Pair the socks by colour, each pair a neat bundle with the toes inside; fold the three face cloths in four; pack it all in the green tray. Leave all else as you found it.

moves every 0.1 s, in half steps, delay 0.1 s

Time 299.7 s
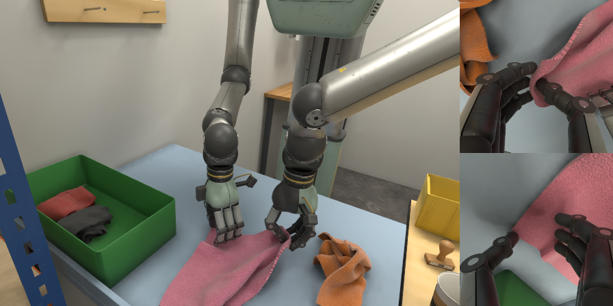C526 R500620383503600496551495414048t500467645i523532646m500532647r477532647e508548474 L538610368500600500400500496005t500508642i523492645m500485647r477491645e595492350

R499508503500498500500
R501504502
hold
hold
hold
R499500503
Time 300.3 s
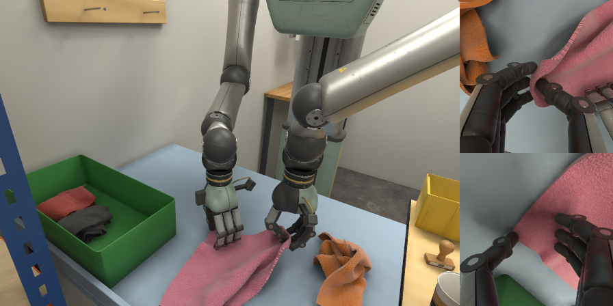C526 R500622383503600496552495415048t500467645i523532646m500532647r477532647e508548474 L538610368500600500400500496005t500508642i523492645m500485647r477491645e595492350

R499502503t500499499
R499504503
hold
R501502502
R501504502
Rt500499501
hold
Rt500499501
hold
Rt500499501
hold
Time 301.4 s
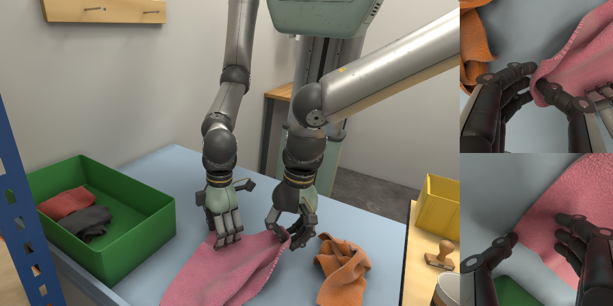C526 R500623383503600496552495415048t500466645i523532646m500532647r477532647e508547473 L538610368499600500400500496005t500508642i523492645m500485647r477491645e595492350

hold
Rt500502501i500497500m500497500r500497500
Rt500506499r500496499
R501504502497498499500t500512498i500494499m500493499r500493499
Rt500518495i500492498m500491498r500491498
Ri500492498m500491498r500491498
Rt500513497i500492499m500492499r500492499
Rt500509498i500493499m500493499r500493499
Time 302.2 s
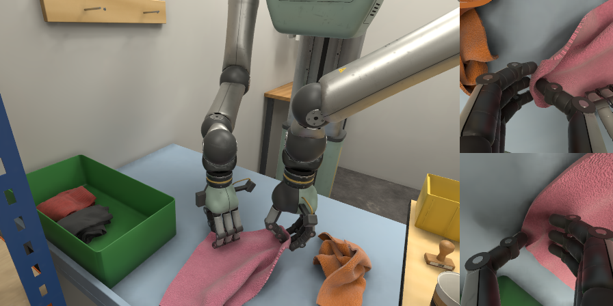C526 R500623383503600496553495415024t500481641i523524645m500523645r477522645e507548473 L538610368500600500400500496005t500508642i523492645m500485647r477491645e595492350

R501502502i500493499m500494499r500494499
Rt500506499i500493499m500494499r500494499
R501502502499500498500t500504500i500494500
R499504503t500504500i500494500m500495500r500496500
R499504503t500503500i500495500m500495500r500496500
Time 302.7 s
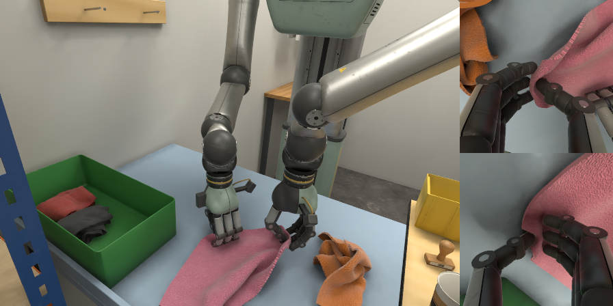C526 R500624383504600494553493415009t500490640i523517644m500516644r477515644e508548473 L538610368499600500400499496005t500508642i523492645m500485647r477492645e595492350

Rt500504500i500495500m500495500r500496500
Rt500504499i500494499m500495499r500496499
R498506504500500500500t500505499i500494499m500494499r500496500
Ri500494499r500496500
Rm500494499r500496500
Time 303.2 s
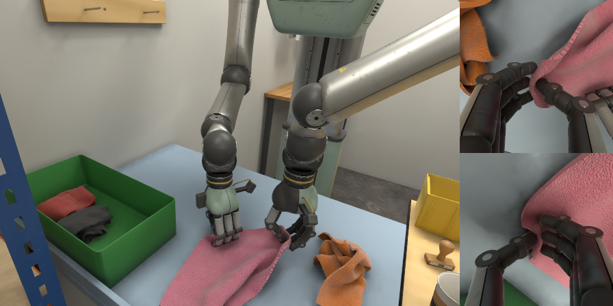C526 R500624382505600494553492415003t500493640i523513645m500513645r477510644e508547473 L538610368499600500400499496005t500508642i523492645m500485647r477492645e595492350

R497504506t500505498i500495499r500496499
R499504505t500506498i500495499m500493498r500496499
R498504504498502501500
Ri500496499
R498504504500500500500t500506498
Rm500492498r500498499
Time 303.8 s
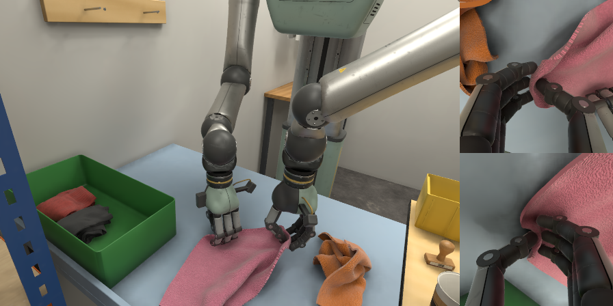C526 R500624382505600493552491415003t500493641i523509644m500513645r477507644e508548474 L538610368499600500400499496005t500508642i523492645m500485647r477492645e595492351

hold
Rr500497500
Ri500497500
Rt500507498m500491498
Rt500507497i500497499
Ri500496499r500497499
R498504504t500508497m500490498
Rm500490497
Rr500497499
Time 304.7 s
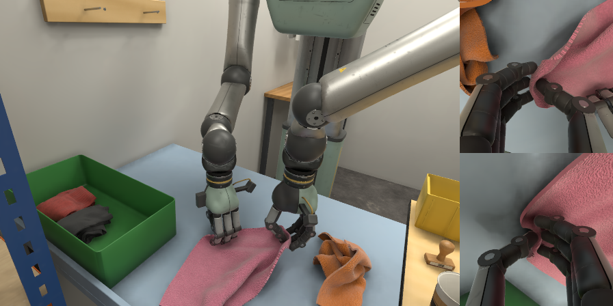C526 R500623382505600493552491415002t500493642i523506644m500513646r477506644e508548474 L538610368499600500400499496005t500508642i523492645m500485647r477492645e595492351

Rt500509496i500498500r500497499
R499504503m500489497
Rr500497499
Ri500498499
Rr500497499
R498502504 L500496500
R499498505501502502500
R500492504500502504500 L498494501499498498500
R499484503500502504500t500509496 L496492500
R499476503500504504500t500509496i500499500m500488496 L495490499500498500500
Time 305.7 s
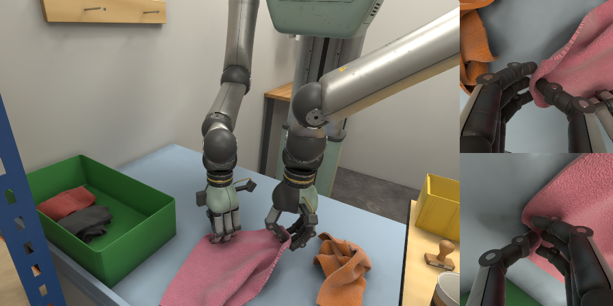C526 R500623382504600493552492415002t500494642i523503643m500513647r477504644e508548474 L538609368500600500400500495005t500508642i523492645m500485647r477492645e595492350

R501474502500504504500 L497490499500498500500
R501474502499504505500r500498499 L497490499500496500500
R501474502499504505500t500510495 L496490498
R499474503498504504500 L495490496500496500500
R499474503495504503500 L494490494
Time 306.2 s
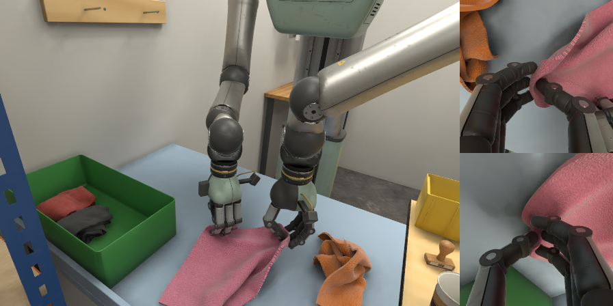C526 R500616382499600493549494413001t500494642i523502643m500513647r477503644e507548476 L537607367500600500400500493005t500508642i523492645m500485647r477492645e594491350

R499474503492504502500 L494490494499498498500
R500474504492504502500i500499500 L494488497499496498500
R500474504492504502500 L492486495
R499474503492504502500r500497499 L493486492500496500500
R500474500492504502500 L493488492
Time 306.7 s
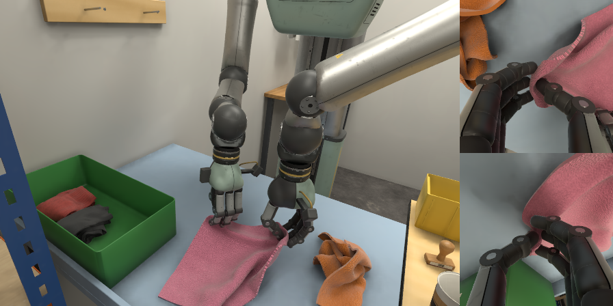C526 R500610383496599487546490412001t500495642i523502643m500513648r477503644e506549480 L535604365501600500401501489005t500508642i523492645m500485647r477492645e593489350

R501476502492504502500m500487495 L493488492498498501500
R499476503492504502500 L493488492498496501500
R499476503492504502500 L493488492500496500500
R499480503494502501500 L494488494
R499486503496502500500 L495490496500498500500
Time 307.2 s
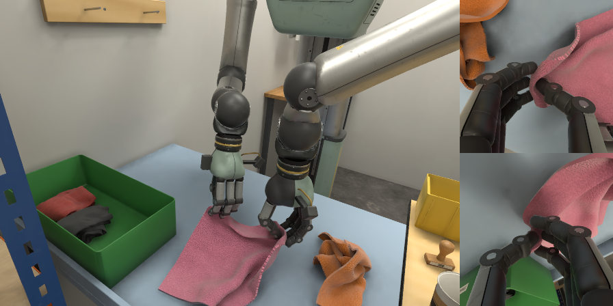C526 R500603382493598479543484411001t500495642i523501643m500513648r477502644e504550484 L533601362501600500401501486005t500508642i523492645m500485647r477492645e593488349

R498490501 L496494498
hold
hold
R501498502 L501498502
hold
R501498502498500501500
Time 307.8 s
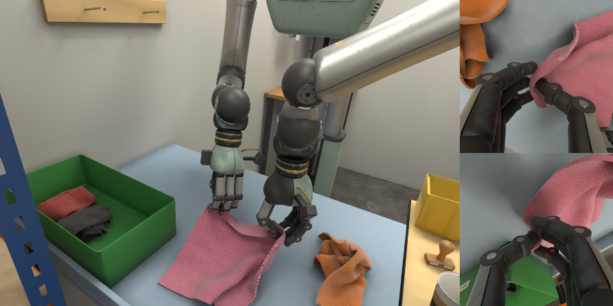C526 R499601382492597478542483411001t500495642i523501643m500513648r477502644e504550485 L532600361501600500401501485005t500508642i523492645m500485647r477492645e592487349

hold
R499498503
hold
hold
L499498503
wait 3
R498490501498502501500 L500490500498500501500
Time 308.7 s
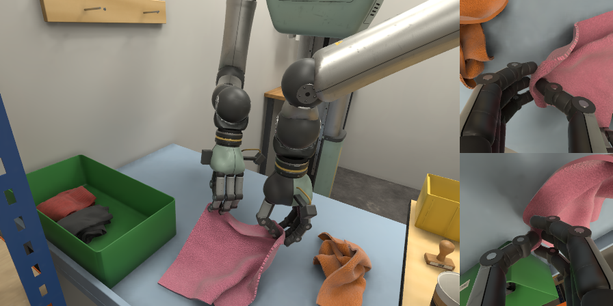C526 R499601382492597477542483411001t500495642i523501643m500513648r477502644e504550486 L532600361501600500401501485005t500508642i523492645m500485647r477492645e592487349

R496480500494504501500 L496480498496500505500
R490470499491506501500 L494470494494498506500
R488462500489508502500 L494464494491498505500
R487456498488508503500 L495458491490498506500
R486456496486510504500 L494454490490498506500
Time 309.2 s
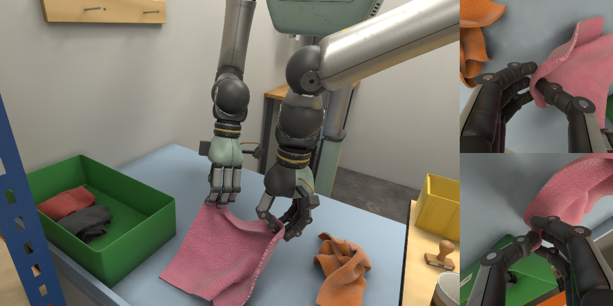C526 R497595381490595472539478411001t500495642i523501643m500514648r477502644e502550487 L531595360497600495401496484005t500508642i523492645m500485647r477492645e594484348

R488454495486510504500 L492454491491498508500
R487452494485508502500 L491454489491498508500
R487452494485508502500 L491454489490496506500
R487454494488508503500 L491452489488498507500
R486454492488508503500 L491454489489498509500e504468495
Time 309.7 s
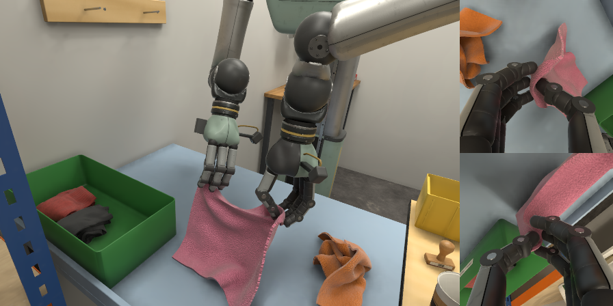C526 R494583379485591461532467411001t500495642i523501643m500514648r477502644e496549490 L529582356491599486402488483005t500508642i523492645m500485647r477492645e598478346

R486454492489506502500 L490454487489498509500e504468495
R488452491488504500500 L490452487488500507500e507476496
R488454491488504500500 L491454489488500507500e506484499
R488458491491506501500 L491456489488498507500e503482498
R488460491491506501500 L491460489489498509500e504482500
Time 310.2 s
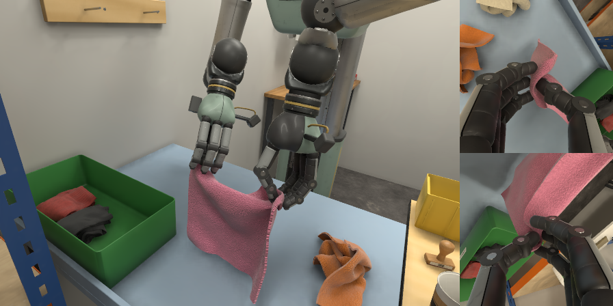C526 R490570376482586452528458414001t500495642i523501643m500514648r477502644e493548490 L526570352484596476404479484005t500508642i523492645m500485647r477492645e600471345

R491468493494504501500 L493468492492500507500
R494478497496502500500 L494476494493500504500
R497486499 L498486497
R501494502498500501500
L502498503
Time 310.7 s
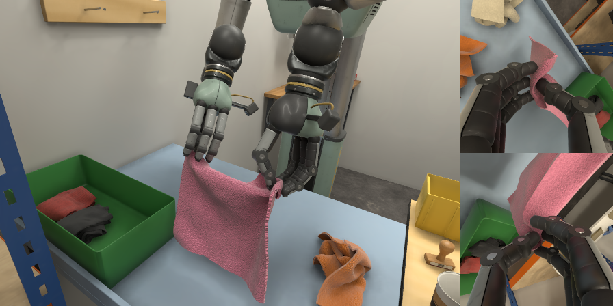C526 R487563374480583448525453415001t500495642i523501643m500514648r477502644e492548488 L524563349479593469405473485005t500508642i523492645m500485647r477492645e601467345

hold
hold
hold
hold
hold
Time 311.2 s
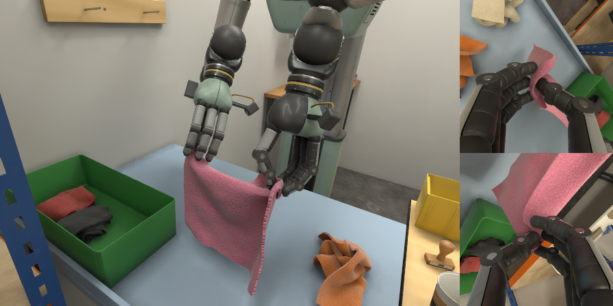C526 R487563374479583448525453415001t500495642i523501643m500514648r477502644e490547488 L524563349479593469405473485005t500508642i523492645m500485647r477492645e601467345

hold
hold
hold
hold
hold
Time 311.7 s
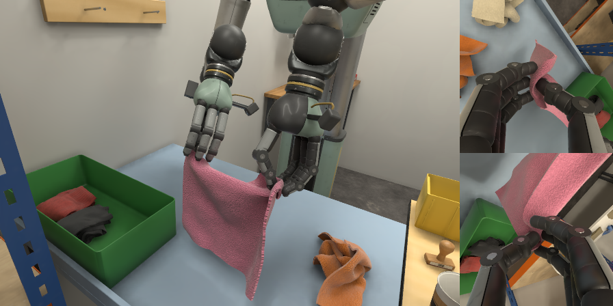C526 R487563374479583448525453415001t500495642i523501643m500514648r477502644e490547488 L524563349479593469405473485005t500508642i523492645m500485647r477492645e601467345

hold
R499498503
hold
hold
hold
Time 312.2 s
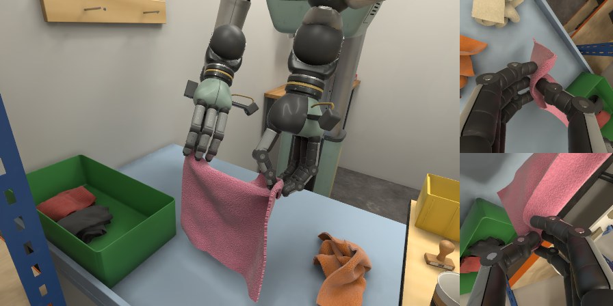C526 R487563374479583448525453415001t500495642i523501643m500514648r477502644e491547488 L524563349479593469405473485005t500508642i523492645m500485647r477492645e601467345

hold
hold
hold
hold
hold
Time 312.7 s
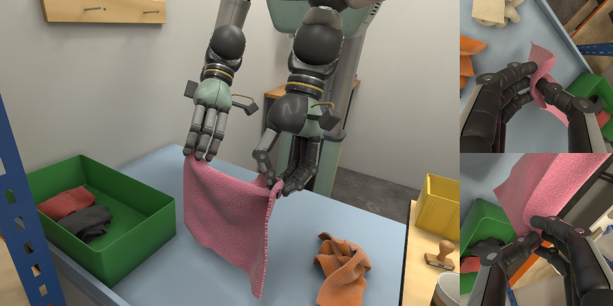C526 R487563374479583448525453415001t500495642i523501643m500514648r477502644e491547488 L524563349479593469405473485005t500508642i523492645m500485647r477492645e601467345

hold
hold
hold
hold
hold
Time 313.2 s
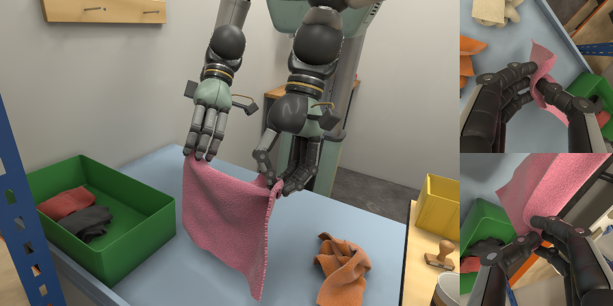C526 R487563374479583448525453415001t500495642i523501643m500514648r477502644e491547488 L524563349479593469405473485005t500508642i523492645m500485647r477492645e601467345

hold
hold
hold
hold
hold
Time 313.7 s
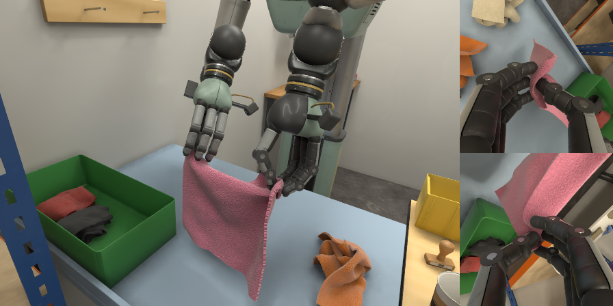C526 R487563374479583448525453415001t500495642i523501643m500514648r477502644e491547488 L524563349479593469405473485005t500508642i523492645m500485647r477492645e601467345

hold
hold
hold
hold
hold
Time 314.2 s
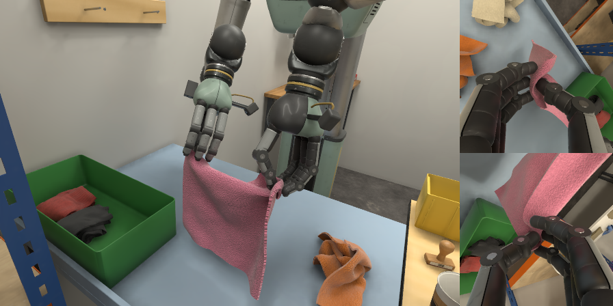C526 R487563374479583448525453415001t500495642i523501643m500514648r477502644e491547488 L524563349479593469405473485005t500508642i523492645m500485647r477492645e601467345

hold
hold
hold
hold
hold
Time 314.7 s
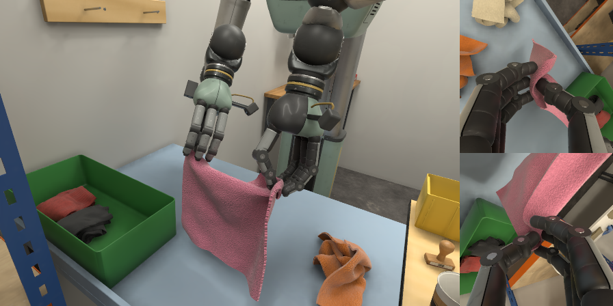C526 R487563374479583448525453415001t500495642i523501643m500514648r477502644e491547488 L524563349479593469405473485005t500508642i523492645m500485647r477492645e601467345

hold
hold
hold
hold
hold
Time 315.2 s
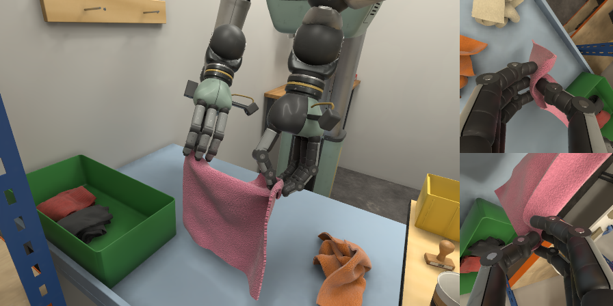C526 R487563374479583448525453415001t500495642i523501643m500514648r477502644e491547488 L524563349479593469405473485005t500508642i523492645m500485647r477492645e601467345

R498506501 L500506500
R497514499501500497500 L498514497
R495522499 L500520496502500499500
R495526499501500497500 L500524496503500498500
R494530501502500496500 L502530496
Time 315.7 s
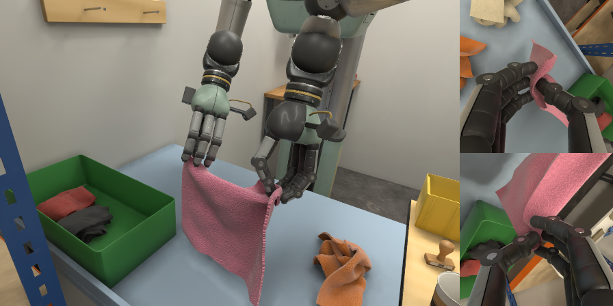C526 R486567373481584449525453415001t500495642i523501643m500514648r477502644e493548488 L524566348480593470405474484005t500508642i523492645m500485647r477492645e601469345

R495530503502500496500 L502530499502500499500
R498528504 L503528501503500498500
R500526504502500499500 L504528502
R503528510503500498500 L505528509503500498500
R508526514 L508526514502500496500
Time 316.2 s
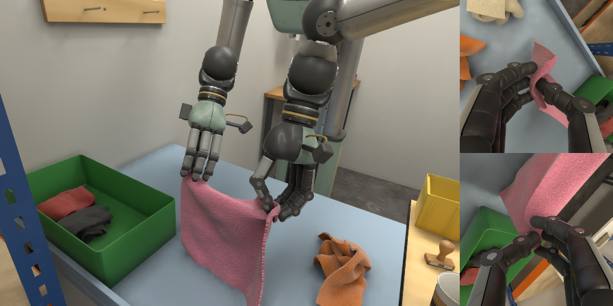C526 R486575374483585451524455414001t500495642i523501643m500514648r477502644e496549490 L524575348481594472404476484005t500508642i523492645m500485647r477492645e600473345

R511524519502500499500 L513524518502500496500
R513524522503500498500 L516524523503498498500
R515522526 L517522525503498498500
R516522528503500501500 L518522527503500498500
R517522529503502501500 L516522528503500498500
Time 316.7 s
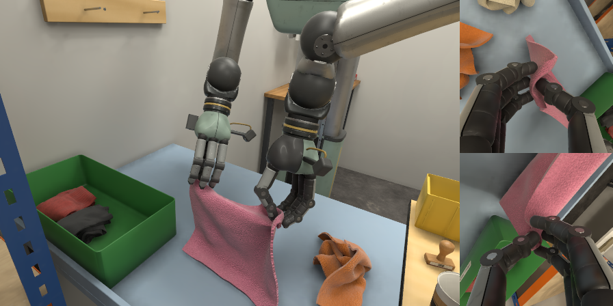C526 R489582379484587453523457413001t500495642i523501643m500514648r477502644e496549494 L528582353484596475404479482005t500508642i523492645m500485647r477492645e600478346

R517522529503500498500 L517522529505500497500
R517522529503500498500 L519520528
R519520528 L521522527503500498500t500490496
R516520528502500499500 L517520525503500498500
R515522526503500498500 L514520524503500498500e492506502
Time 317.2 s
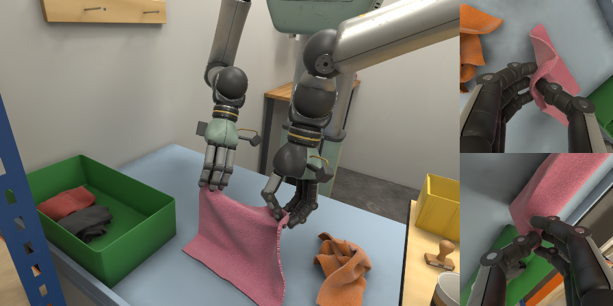C526 R494588386485588455523459412001t500495642i523501643m500514648r477502644e493548501 L532588360486597479403482482005t500508642i523492645m500485647r477492645e601482347

R516522523503500498500 L515520526503500498500e495510503
R514520524504500500500 L517520525502500496500t500490495m500510496r500504498
R515520526504500500500 L517522525502500496500
R515520526 L516520523503500498500i500504498
R515522526503500498500 L516520523
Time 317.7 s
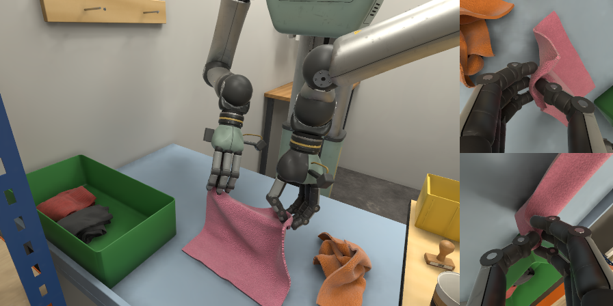C526 R498594392486590458523461411001t500495642i523501643m500514648r477502643e491548505 L536594367488598482403485481005t500507642i523492645m500485647r477492645e600485347

R517522525 L517520525502500499500i500504499
R517520525503502498500 L517520525503500498500
R515518526 L517520525
R515518526504500500500 L517520525503500498500
R515518526 L517518525
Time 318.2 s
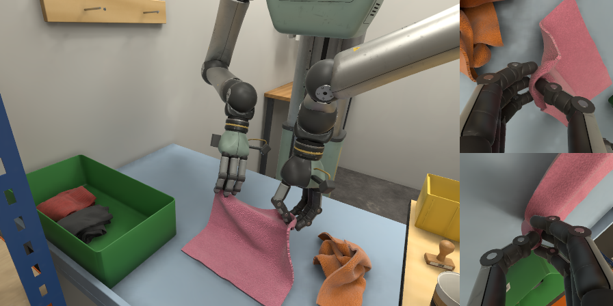C526 R503600398487591460522464409001t500495642i523501643m500514648r477502643e490547509 L541600373490598485403487481005t500507642i523492645m500485647r477492645e601489349

R518518527503500498500 L517518525502500499500
R518516527503500498500 L518516527503500498500
R518516527504500500500 L518514527
R516516528 L518516527502500496500
R516514528503500498500 L518516527
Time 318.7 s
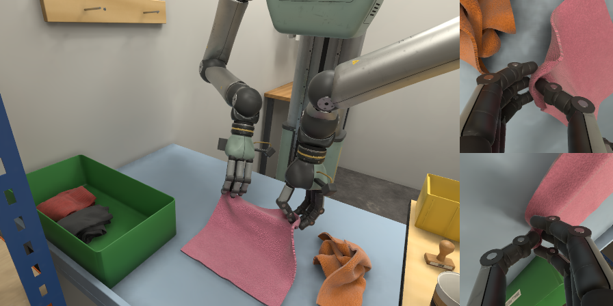C526 R507605405488592464522467408001t500495642i523501643m500514648r477502643e487546512 L545605380491599488402489481005t500507642i523492645m500485647r477492645e602493350

R517512529503500498500 L516514528502500499500
R519512528504500500500 L519512528503500498500
R518512527504500500500 L521512527
R519512528506500499500 L518512527502500499500
R518512531 L518512527503500498500
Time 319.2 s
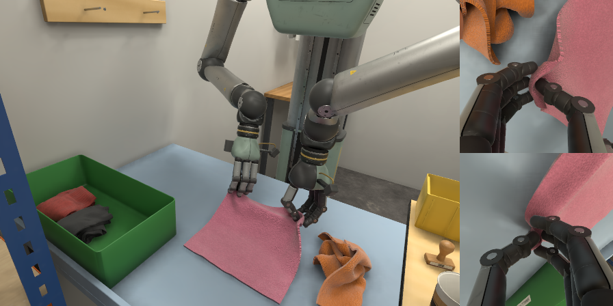C526 R512609412489594467521470407001t500495642i523501643m500514648r477502643e485545514 L550609387493599490402491481005t500507642i523492645m500485647r477492645e602497351

R517510529503500498500 L519510528e496508505
R519510528505500497500 L519510528502500499500
R520510530506500499500 L519510528502500499500
R520510530504500500500 L520510530503500498500
R518508527503500498500 L519508528
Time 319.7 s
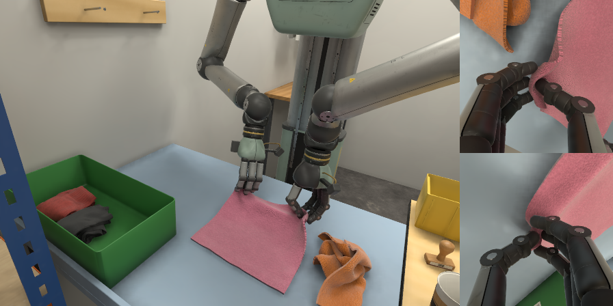C526 R517612420490595471521474406001t500495642i523501643m500514648r477502643e485544517 L555612394495600492402493481005t500507642i523492645m500485647r477492645e603500353

R515506526503500498500 L517506525502500499500
R513504522 L515504521
R509504515503500501500 L512504516502498499500
R507502508
hold
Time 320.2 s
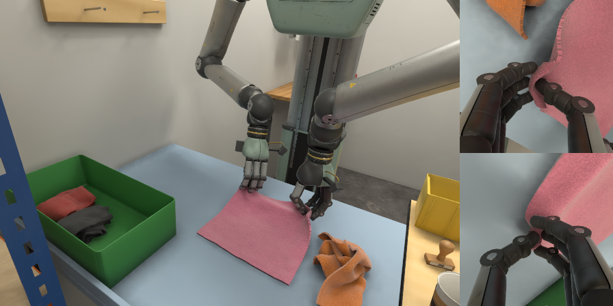C526 R520614425491596474521476405001t500495642i523501643m500514648r477502643e483543518 L558614400496600494402495480005t500507642i523492645m500485647r477492645e604503354

R501498502 L500498500
hold
hold
hold
Re491498496
Re475494489
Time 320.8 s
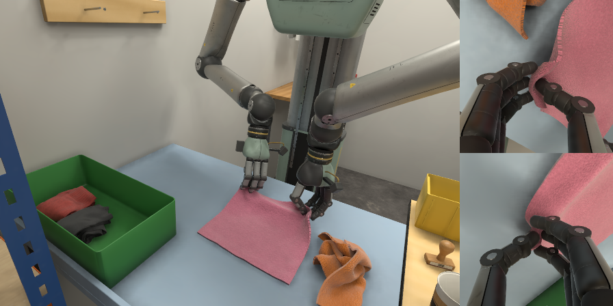C526 R521614425491596474521476405001t500495642i523501643m500514648r477502643e483543518 L558614400496600494402495480005t500507642i523492645m500485647r477492645e604503354

Re466490483
Re468490482
Re472492480
R500500504e473492479
Re474492476
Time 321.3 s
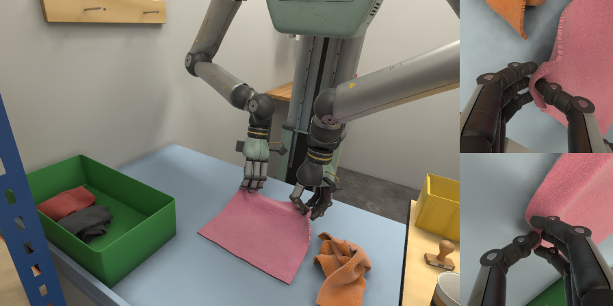C526 R520614425491596474521476405001t500495642i523501643m500514648r477502643e475540512 L558614400496600494402495480005t500507642i523492645m500485647r477492645e604503354

Re477492472
Re478492471
Re478492467
Re479492464
Re481490460
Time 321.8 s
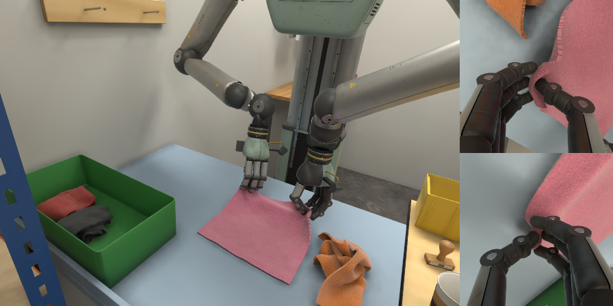C526 R520614425491596473521475405001t500495642i523501643m500514648r477502643e466537504 L558614400496600494402495480005t500507642i523492645m500485647r477492645e604503354

R502500503e481488456
R500502504e480486451
Re481484448
Re482480446
Re483478440
